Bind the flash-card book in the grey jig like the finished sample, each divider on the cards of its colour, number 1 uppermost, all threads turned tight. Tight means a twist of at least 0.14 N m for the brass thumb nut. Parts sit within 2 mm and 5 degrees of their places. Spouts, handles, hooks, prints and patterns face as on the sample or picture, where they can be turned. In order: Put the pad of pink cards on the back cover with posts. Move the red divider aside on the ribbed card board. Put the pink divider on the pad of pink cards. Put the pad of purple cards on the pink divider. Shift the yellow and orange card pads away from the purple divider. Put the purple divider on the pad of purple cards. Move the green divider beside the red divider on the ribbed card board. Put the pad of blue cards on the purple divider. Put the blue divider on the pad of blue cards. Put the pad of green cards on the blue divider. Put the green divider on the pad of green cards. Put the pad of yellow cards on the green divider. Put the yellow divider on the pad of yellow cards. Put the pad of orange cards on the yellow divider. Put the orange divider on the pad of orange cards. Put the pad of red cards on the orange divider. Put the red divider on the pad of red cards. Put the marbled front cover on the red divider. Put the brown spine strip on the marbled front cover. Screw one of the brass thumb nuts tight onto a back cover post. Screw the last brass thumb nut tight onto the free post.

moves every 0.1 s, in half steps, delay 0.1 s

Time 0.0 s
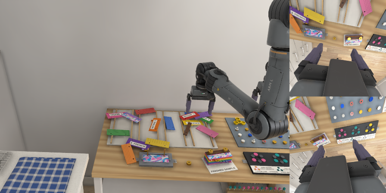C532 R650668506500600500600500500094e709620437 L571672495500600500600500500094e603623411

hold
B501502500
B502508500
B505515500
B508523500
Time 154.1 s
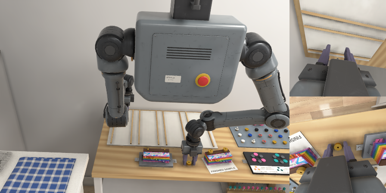C532 R566739480501600500400501495037e645651466 L481721560500600500501500400047e477664472

R500498500500500500500
hold
hold
hold
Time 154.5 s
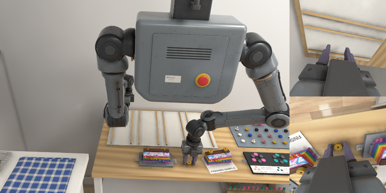C532 R566739480500600500400500495024e645650466 L481721560500600500501500400047e477664472

hold
hold
R500498500500500500495
R500492500
R500478500500498500500
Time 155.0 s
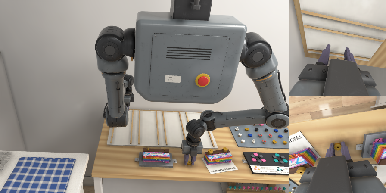C532 R566739480500600500400500495024e645650466 L481721560500600500501500400047e477664472

R496464501500496500500
R481456503500484500500
R468452506500472500500e435538435
R461450510502466499500e391548385
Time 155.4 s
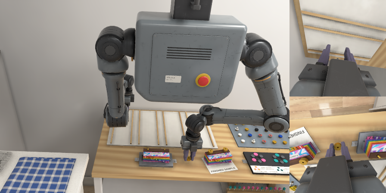C532 R563729481499600500401499483024e639655457 L481721560500600500501500400047e477664472

R455454510502458499500e352538353
R453458510500450497500e344516365
R448460511500446497500e371500411
R438462517500436497500e409500463
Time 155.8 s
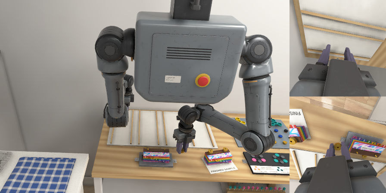C532 R552719483500600500413499450024e608659431 L481721560500600500501500400047e477664472

R426468522502426499500e438506502
R426480519500428500500e461512529
R438492514500438500500e472512535
R463498509500462500500e480508523
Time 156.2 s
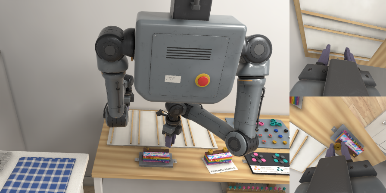C532 R537715488501600500450500414024e598661434 L481721560500600500501500400047e477664472

R483498505500482500500
R496500501
hold
hold
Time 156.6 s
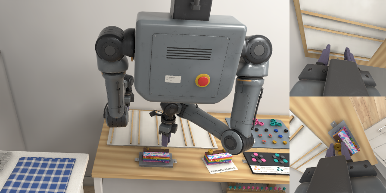C532 R535715488501600500457500410024e596662436 L481721560500600500501500400047e477664472

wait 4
R499502498500500500490
R499508496
R500518497
R500524497
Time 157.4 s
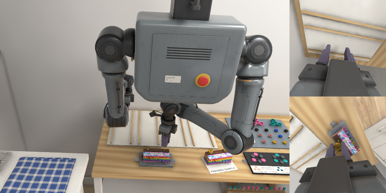C532 R535716488501600500457501410024e598662438 L481721560500600500501500400047e477664472

R499524498
R497522500
R500518500
R501514502
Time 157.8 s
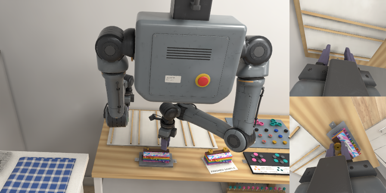C532 R535721487501600500457501410024e601663443 L481721560500600500501500400047e477664472

R500510500
R500508500500502500500
R500504500500510500500
R500504500500526500500
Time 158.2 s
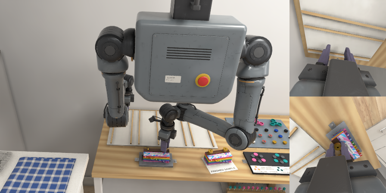C532 R535723488501600500455500411024e603664446 L481721560500600500501500400047e477664472

R500504500500558500500
R500504500500588500500
R499504498500604500500
R499504498502612499500
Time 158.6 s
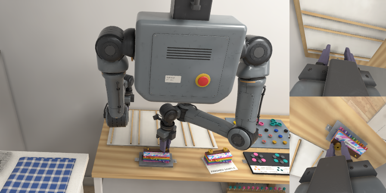C532 R535723488501600499418500443024e607663446 L481721560500600500501500400047e477664472

R499504498502614499500
R499504498503614500500
R499504498503614500500
R499504498500614500500
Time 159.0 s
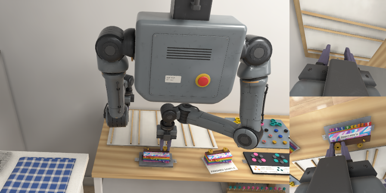C532 R535723488501600500401501514024e612663448 L481721560500600500501500400047e477664472

R499504498500614500500
R497504500500614500500
R497504500500616500500
R497504500501616502500
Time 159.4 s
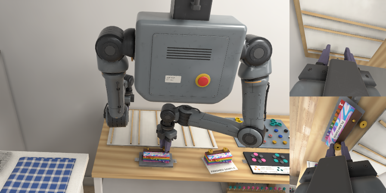C532 R535723488501600499455501589024e616663450 L481721560500600500501500400047e477664472

R497504500503614500500
R498504501502614499500
R498504501500614500500
R498504501501614502500
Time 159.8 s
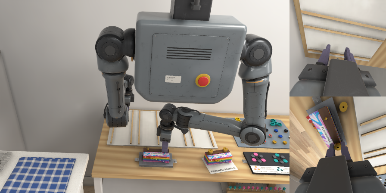C532 R535723487501600499538500593024e617663452 L481721560500600500501500400047e477664472

R498504501503616500500
R498504501502616499500
R498504501502614499500
R500504500503614500500
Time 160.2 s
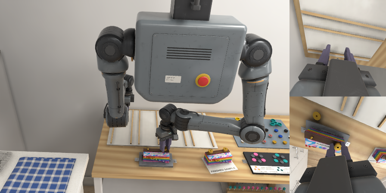C532 R535723487501600499595499531024e617663456 L481721560500600500501500400047e477664472

R500504500501614502500
R501504502500614500500
R500504500502614499500
R500504500502616499500e480504528
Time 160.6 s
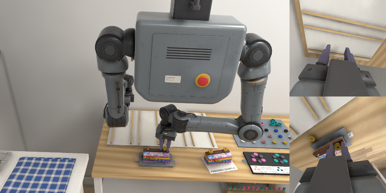C532 R535723488501600500586499449024e615663461 L481721560500600500501500400047e477664472

R500504500500616500500
R500504500500612500500
R500504500502602499500e492500507
R500504500502586499500
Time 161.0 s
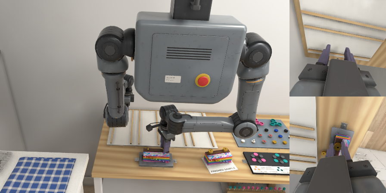C532 R535723488501600500528499404024e612664465 L481721560500600500501500400047e477664472

R502504499501556502500e500500494
R502504499500526500500e503500492
hold
hold
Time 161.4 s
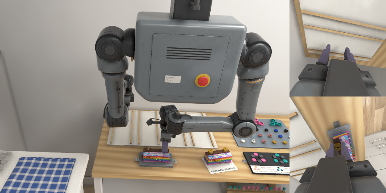C532 R535723488501600500485500401024e612664465 L481721560500600500501500400047e477664472

hold
R502504499500500500511
hold
hold
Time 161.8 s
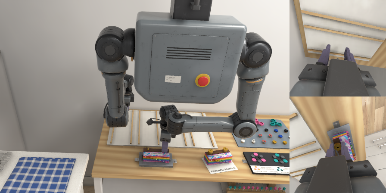C532 R535723488500600500484500401024e612664465 L481721560500600500501500400047e477664472

hold
R499500498
hold
hold
R500500500500498500500
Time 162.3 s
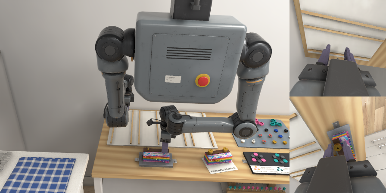C532 R535724487501600500484500401035e612664464 L481721560500600500501500400047e477664472

R500500500500482500500
R500500500500456500500
R500500500500428500500
R500498500500406500500
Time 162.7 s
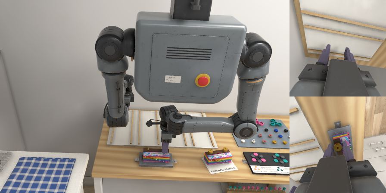C532 R535724488501600500507500400035e613664463 L481721560500600500501500400047e477664472

R500498500501392502500
R500500500500388503500
R500500500500388500500
R500500500500388500500
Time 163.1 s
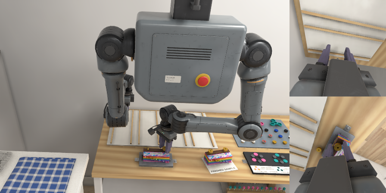C532 R535724487500600500578500437035e617663458 L481721560500600500501500400047e477664472

R498500501500388500500
R499500498500388500500
R500500500500388500500
R503500500499388498500
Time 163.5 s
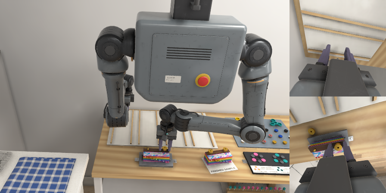C532 R535724488500600501600500507035e618663455 L481721560500600500501500400047e477664472

R500500500499388498500
R499500498500388500500
R500500500500388500500
R501500502500386500500
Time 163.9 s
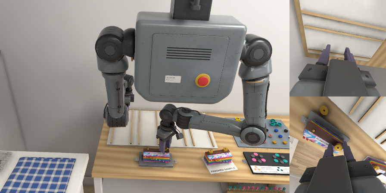C532 R535724487500600500551500586035e618662451 L481721560500600500501500400047e477664472

R500500500500388500500
R499500498500388500500
R500500500500388500500
R500500500500388500500
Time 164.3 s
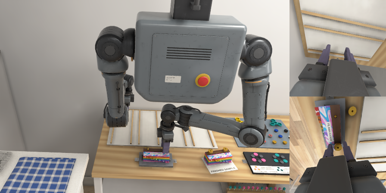C532 R535723488500600500478500598035e616663449 L481721560500600500501500400047e477664472

R500500500500388500500
R500500500502388499500
R500500500500388497500
R498500501499388498500
